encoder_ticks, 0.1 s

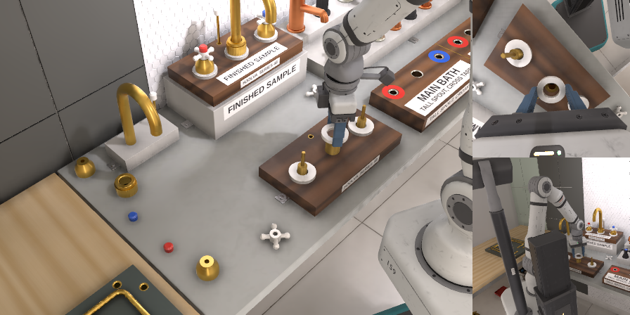R joints 75 10 135 0 35 -57, 149 -338 86, 0 0 -100, 31 95 0, 55. Torso joints 433. Base. Camera 620 414 894, -22 -67 -71, -94 34 -3
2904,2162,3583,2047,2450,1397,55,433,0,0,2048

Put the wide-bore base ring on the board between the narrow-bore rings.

2903,2167,3585,2047,2443,1398,45,433,0,0,2048
